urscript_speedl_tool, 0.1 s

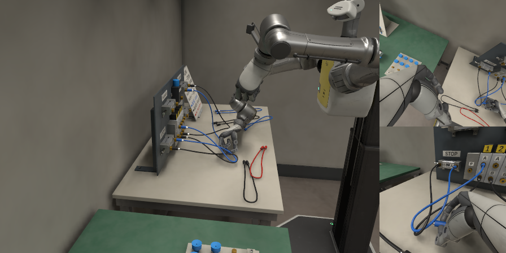R 189 723 1457, 3 83 -56, -100 1 -4, 0, tips 18 39 121, 21 62 123, 7 49 67, -11 47 59. L 193 295 1033, 24 66 71, 67 -64 37, 12, tips 16 -30 122, 18 -71 123, 6 -47 80, -11 -43 71. Base. Camera 759, 0 37 93, 100 0 0

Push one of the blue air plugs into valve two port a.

speedl(in_tool([0.062, 0.022, -0.153, -0.42, 0.03, 0.92]), a=5) # right
rq_move(255) # right
set_thumb([0.000, 0.028, -0.018]) # right
set_index([-0.003, -0.028, -0.016]) # right
set_middle([0.000, 0.000, 0.000]) # right
set_ring([0.000, 0.000, 0.000]) # right
speedl(in_tool([0.000, 0.000, 0.000, 0.00, 0.00, 0.00]), a=5) # left
rq_move(224) # left
set_thumb([0.000, 0.000, 0.000]) # left
set_index([0.000, 0.000, 0.000]) # left
set_middle([0.000, 0.000, 0.000]) # left
set_ring([0.000, 0.000, 0.000]) # left
set_base([0.000, 0.000, 0.00])
